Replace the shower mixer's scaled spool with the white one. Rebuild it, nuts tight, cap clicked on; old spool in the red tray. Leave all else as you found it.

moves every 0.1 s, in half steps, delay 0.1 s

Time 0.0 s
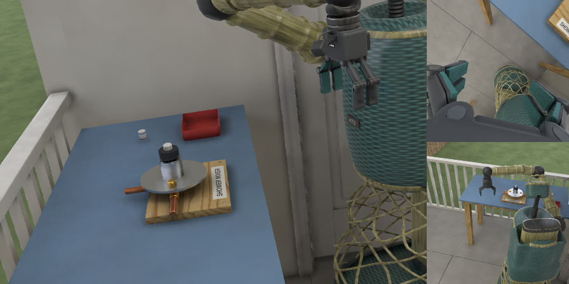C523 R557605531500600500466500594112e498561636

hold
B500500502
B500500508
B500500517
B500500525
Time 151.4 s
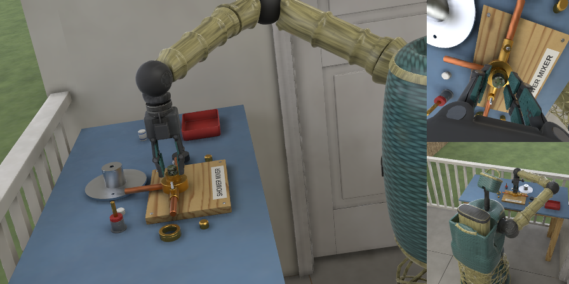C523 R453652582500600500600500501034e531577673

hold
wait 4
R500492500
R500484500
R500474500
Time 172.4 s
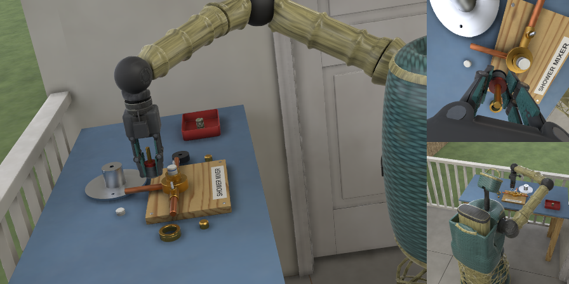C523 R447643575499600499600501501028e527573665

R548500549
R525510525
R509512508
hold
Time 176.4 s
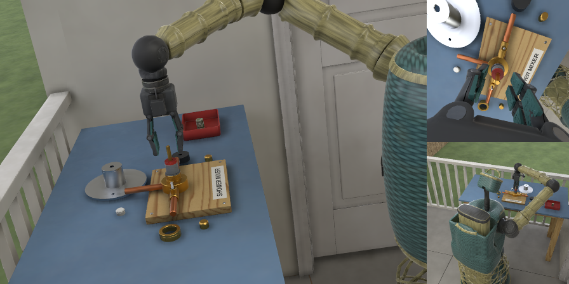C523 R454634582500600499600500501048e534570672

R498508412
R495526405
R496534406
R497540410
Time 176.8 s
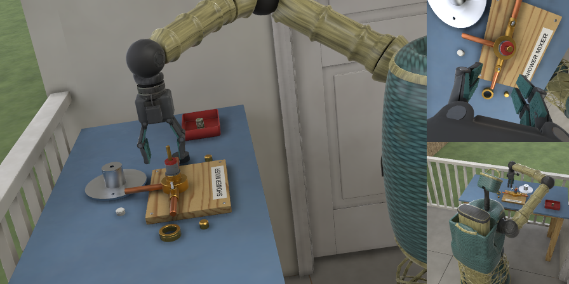C523 R453637562500600500600500501071e526568657

R498544412
R498548412
R499552416
R497560423
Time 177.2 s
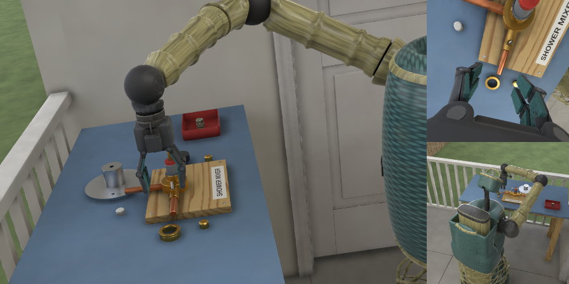C523 R453648543500600500600500501071e518571643

R496558440
R500554462
R501540483
R501526496
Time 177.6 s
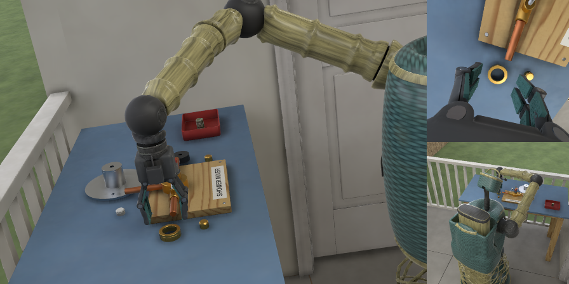C523 R452659534500600500600500501071e513576636

R501512497500500500500
hold
R500500500
hold
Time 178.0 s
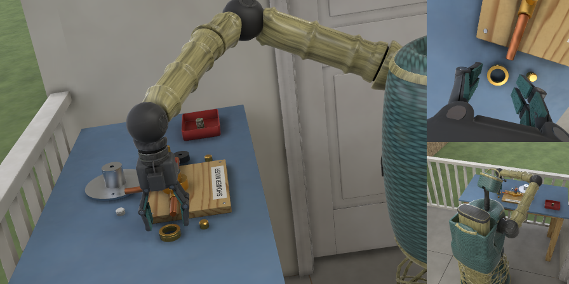C523 R452660533500600500600500501071e512577635

hold
hold
R500516500500500500492
R500532500
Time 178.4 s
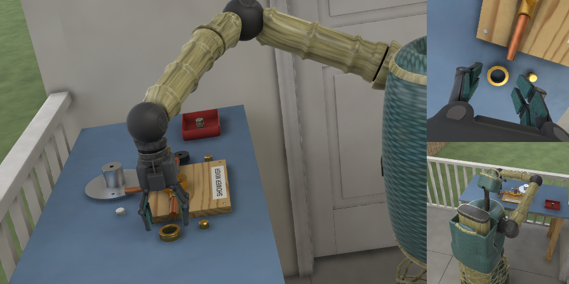C523 R452662533500600500600500501066e512578635

R498536501
R498526501
R500512500
hold
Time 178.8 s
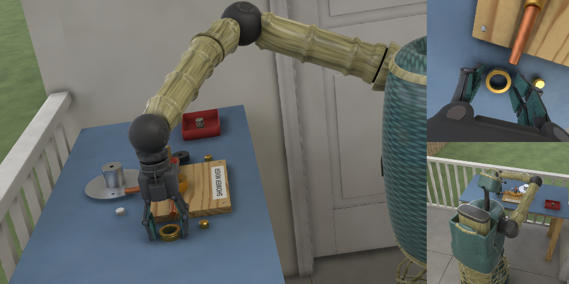C523 R452667534500600500600500501063e511580635

hold
R500500500500500500460
R500500500500500500460
R500500500500500500460
R500500500500500500490
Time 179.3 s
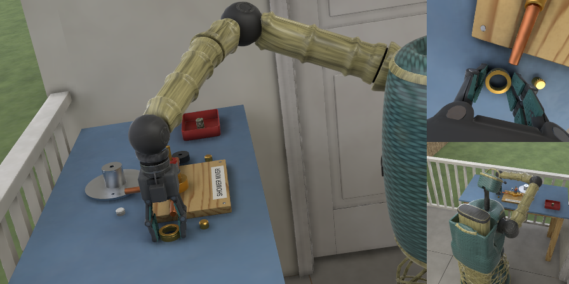C523 R452668534500600500600500501047e511580635

R500500500500500500490
R500500500500500500490
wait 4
R502486499
R501468502500498500500
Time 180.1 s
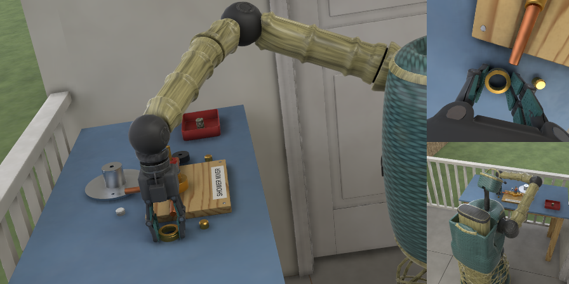C523 R452668534500600500600500501046e511580635

R501444508500480500500
R502430518500460500500
R503422535500440500500
R503422552500428500500
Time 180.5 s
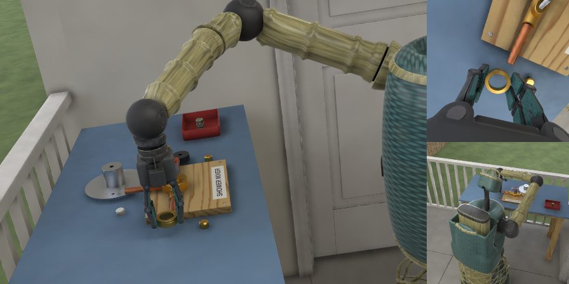C523 R452657536500600500599500516046e513577638

R503426564500420500500
R502434573502418499500
R502442580502416499500
R503448583502416499500
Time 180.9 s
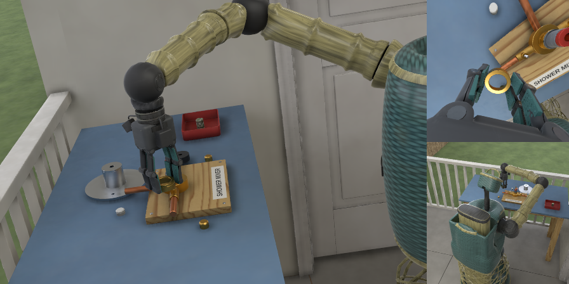C523 R453640551500600500568500573046e519578654

R504454587502412499500
R504460587500410500500
R503470583500408500500
R501482578502408499500
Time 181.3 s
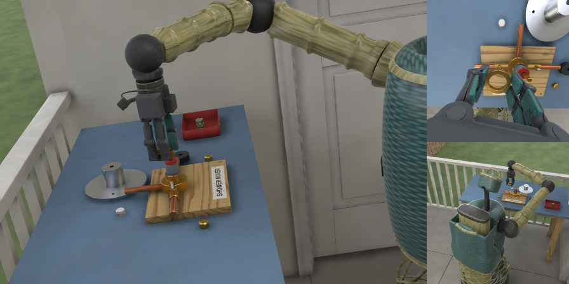C523 R453630569500600499509501600046e525582669

R502500563502412499500
R502516544502422499500
R501540521503452501500
R500556506
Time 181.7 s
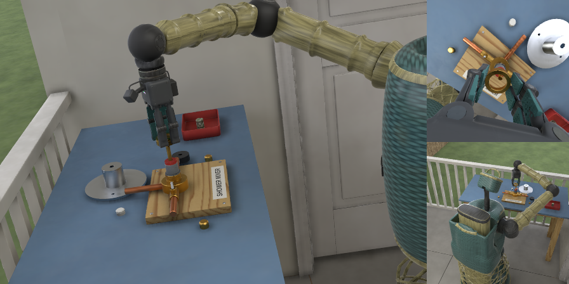C523 R454631582500600500451500587046e528589676

R499554498500498500500
R499536498
R500516500
hold
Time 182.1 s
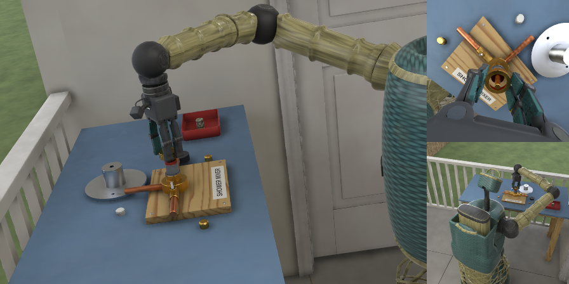C523 R453641582500600500448500586046e527592677

hold
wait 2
R501500497
R501502497
R499506498
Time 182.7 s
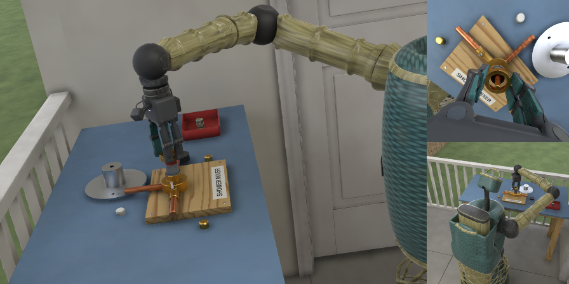C523 R454642582500600500449500586046e527593678

R500508500
R500510500
R500510500
R499508498
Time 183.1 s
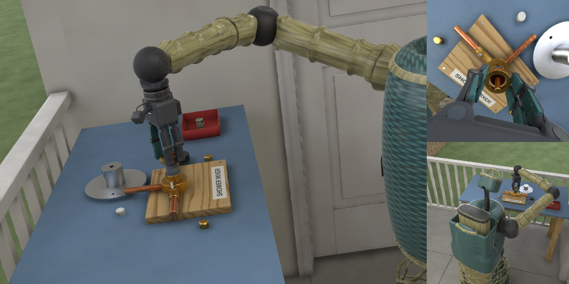C523 R454644582500600500449500586046e527594678

R501508497
R502510499
R500510500
R500508500
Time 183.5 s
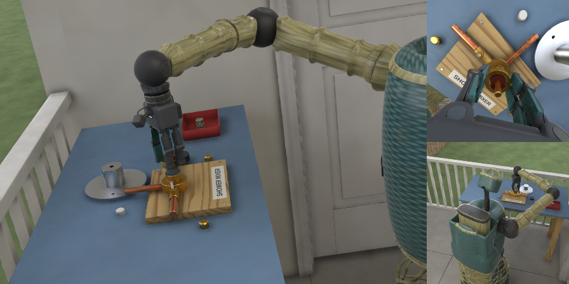C523 R454646582500600500449500586046e526594678

R500508500
R502510499
R502510499
R500510500
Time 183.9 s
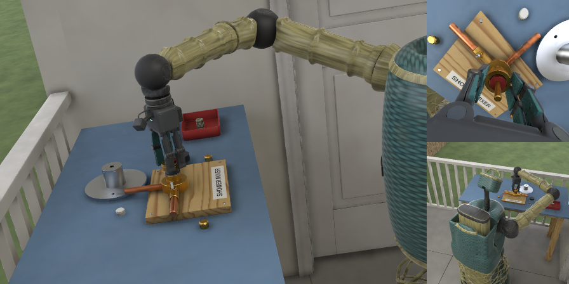C523 R454648582500600500449500586046e526596678

R499510498
R499510498
R500510500
R500510500
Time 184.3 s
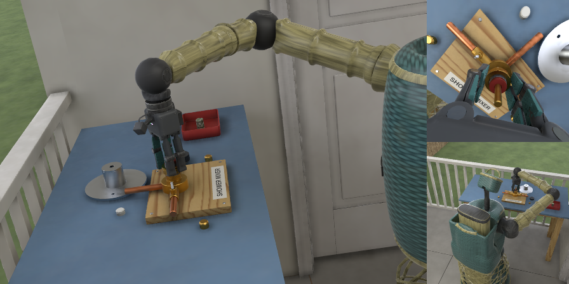C523 R454650582500600500449500586046e526597678

R500510500
R500510500
R500510500
R500510500
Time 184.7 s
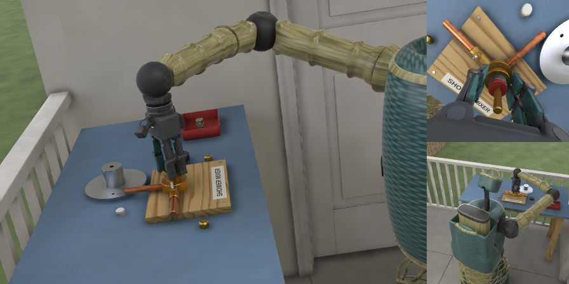C523 R454652582500600500448500586046e526598679

R500500500
hold
hold
hold
hold
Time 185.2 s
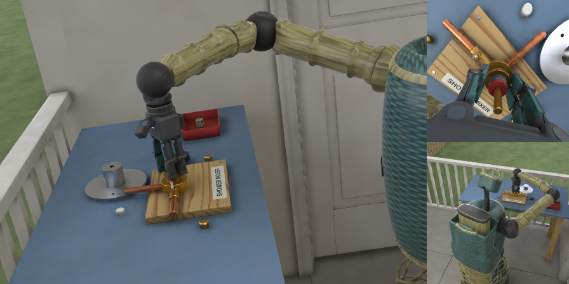C523 R454652582500600500448500586046e526598679

hold
R499500498500542500500
R499502498500584500500
R499502498500602500500
R499502498500604500500
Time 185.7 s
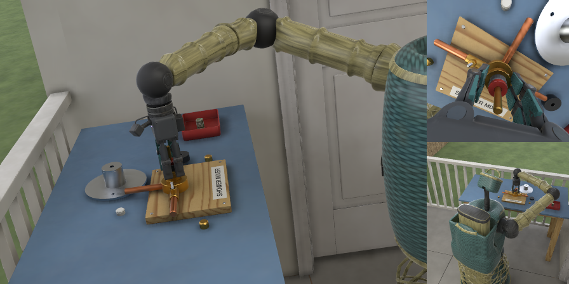C523 R454652582500600500486500599046e526595678

R499502498500606500500
R499502498500608500500e505480496
R499502498500608500500
R499502498500606500500
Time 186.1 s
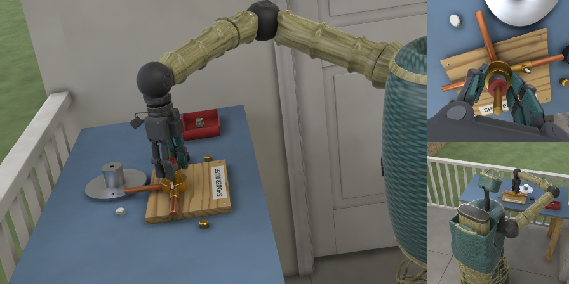C523 R454653582500600500569500573046e528588677

R499502498500606500500
R499502498498606501500
R499502498498608501500
R499502496500608500500
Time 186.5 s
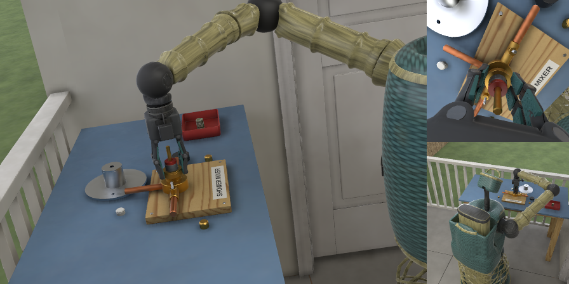C523 R454653582500600500600500502046e530581675

R499502496500606500500
R499502496500606500500
R499502496500606500500
R499502496498606501500e507470485
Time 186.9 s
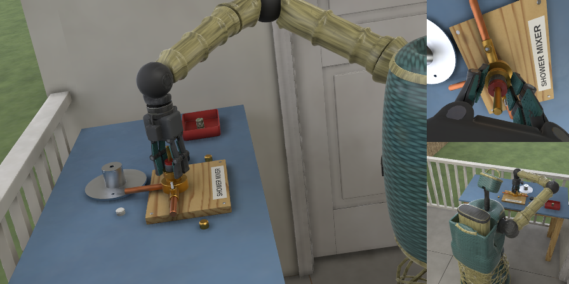C523 R454653582500600500571500430046e532573671

R499502496498608501500
R499502496500608500500
R499502496500608500500
R499502496498608501500
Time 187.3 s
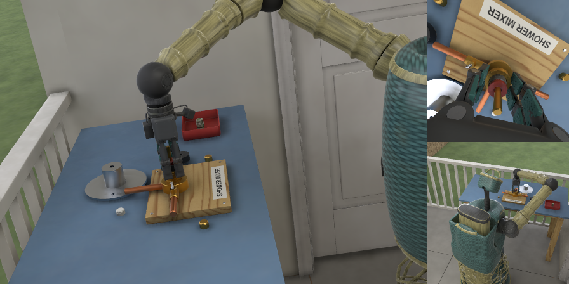C523 R454653582500600500509500400046e533568668

R499502496498610501500
R499500496500612500500
R499500496498612501500
R499500496498612501500
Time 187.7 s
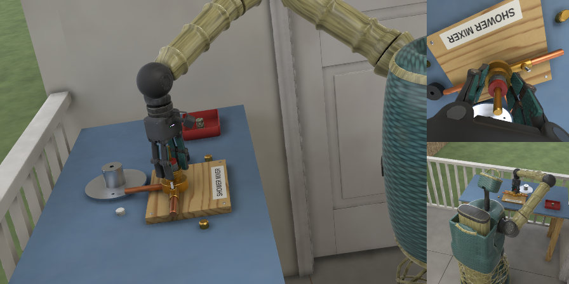C523 R454653582500600500425500433046e537555660

R499502496500612500500
R498502494500612500500
R498500494500604500500
R499500496500564500500
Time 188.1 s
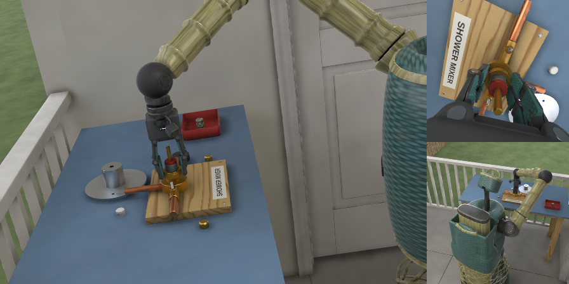C523 R454653582500600500400500500046e539547652

R499500496500524500500
hold
hold
R499500498500500500500
hold
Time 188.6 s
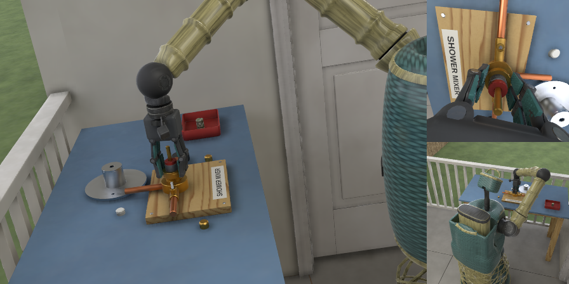C523 R454653582500600500402500520046e541543648

hold
hold
R500500500500500500500
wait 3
R500500500500500500510
R500500500500500500508
hold
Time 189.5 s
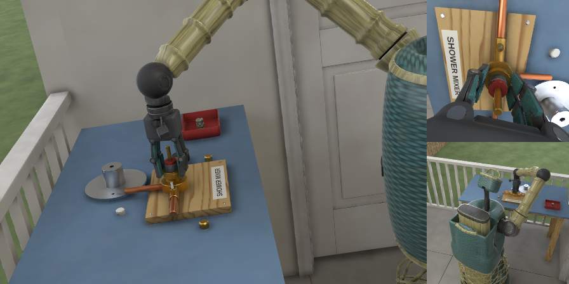C523 R454653582500600500402500521051e541543648

hold
hold
R499500498500470500500
R501500497500430500500
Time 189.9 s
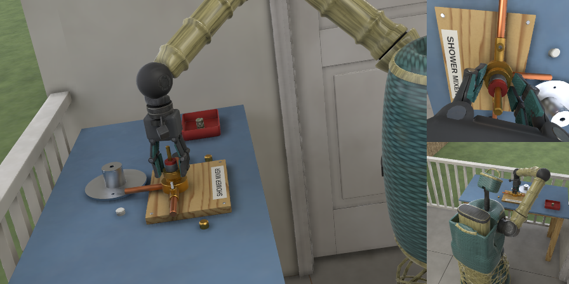C523 R454653582500600500401500512055e540545649

R500500500500404500500
R501498502500392500500
R500498500500388500500
R500500500500388500500
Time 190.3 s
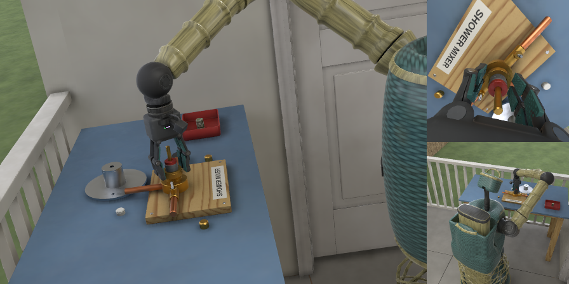C523 R454653582500600500415500448055e538552657

R500502500500390500500
R500500500500390500500
R500500500500388500500
R500500500500390500500
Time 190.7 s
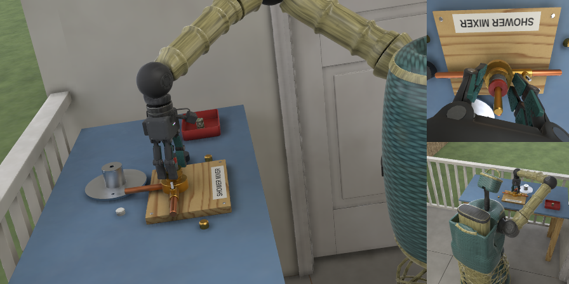C523 R454653582500600500481500402055e535562665

R502502499500394500500
R502500499500394500500
R500500500500394500500
R500500500500394500500
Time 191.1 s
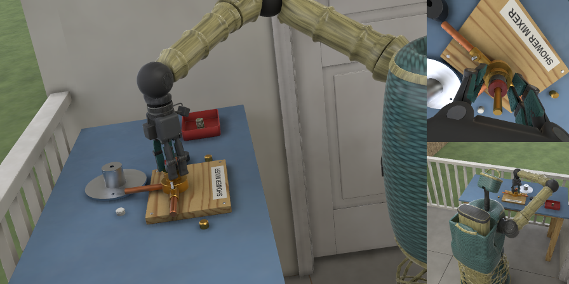C523 R454653582500600500565500424055e532573672

R500500500500394500500
R500500500500392500500
R500502500500392500500
R500500500500394500500
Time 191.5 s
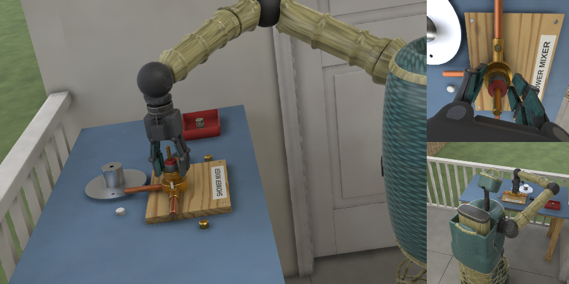C523 R454653582500600500599500484055e531579674

R499500498500394500500
R500500500500394500500
R500502500500394500500
R500500500500394500500e492532507
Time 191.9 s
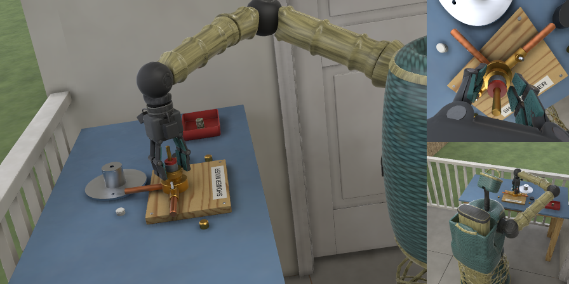C523 R454653582500600500574500567055e529588677

R499500498501394502500
R499500498501424502500
R502500499500468500500
hold
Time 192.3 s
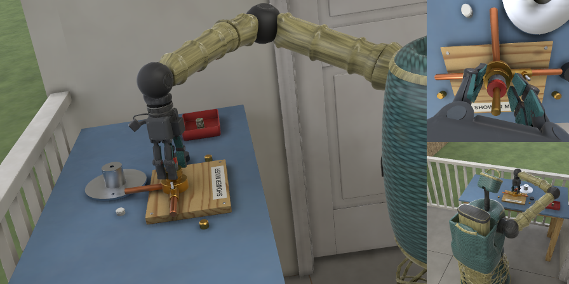C523 R454653582500600500530500596055e528592678

hold
R500500500502500499460
R500500500502500499460
R499500498500500500460
